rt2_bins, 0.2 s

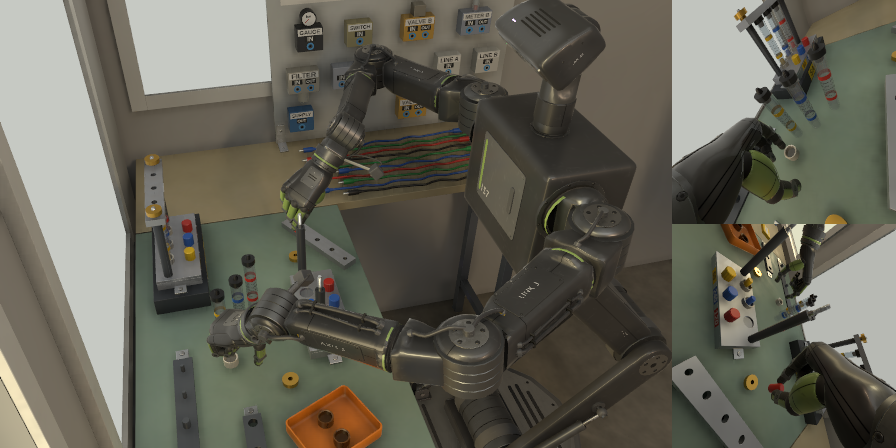R 452 -193 98, 27 -21 -94, 70 71 4, 3, tips 16 33 125, 16 57 126, 7 45 64, -10 42 57, -22 41 52. L 611 97 56, -4 -9 -100, -70 72 -4, 32, tips 15 -14 125, 15 -80 125, 6 -43 74, -10 -41 66, -21 -39 59. Base. Camera 625 874 959, -18 -76 -63, -97 24 0

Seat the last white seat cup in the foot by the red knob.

0 128 128 128 128 128 128 255 128 128 128 128 128 128 128 128 128 128 128 128 128 128 128 135 124 126 130 128 156 169 128 128 128 128 128 128 128 128 128 128 128 128 128 128 128 128 128 128
